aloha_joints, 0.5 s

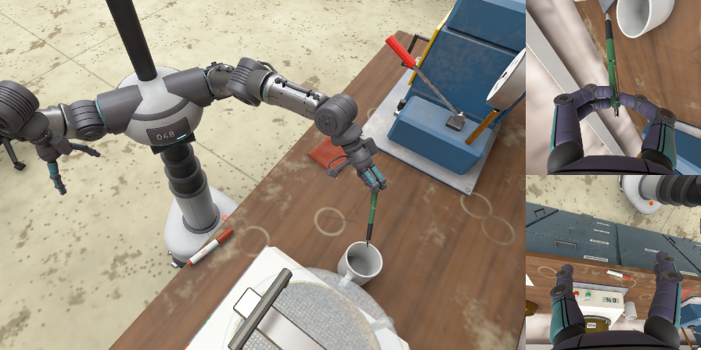R joints 159 56 66 108 -45 -102 -82, 240 -200 224, 13 13 -98, -71 71 0, 83, tips 0 -50 96, 8 49 97, -8 49 97. L joints 130 -1 -44 41 41 -48 -34, 539 326 230, 72 25 -65, -69 19 -69, 5, tips 0 11 84, 8 -6 84, -8 -6 85. Torso joints 272. Camera 709 -7 738, -49 24 -84, 43 90 1
[2.270, -0.016, -0.765, 0.722, 0.711, -0.839, -0.600, 0.06, 0.000, 0.011, 0.084, 0.008, -0.006, 0.084, -0.008, -0.006, 0.085, 2.774, 0.977, 1.157, 1.885, -0.790, -1.776, -1.432, 1.00, 0.000, -0.050, 0.096, 0.008, 0.049, 0.097, -0.008, 0.049, 0.097, 0.272]

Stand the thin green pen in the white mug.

[2.298, -0.006, -0.640, 0.719, 0.627, -0.773, -1.122, 0.01, 0.000, 0.008, 0.083, 0.008, -0.006, 0.084, -0.008, -0.002, 0.083, 2.773, 0.976, 1.157, 1.885, -0.790, -1.776, -1.432, 1.00, 0.000, -0.050, 0.096, 0.008, 0.049, 0.097, -0.008, 0.049, 0.097, 0.272]
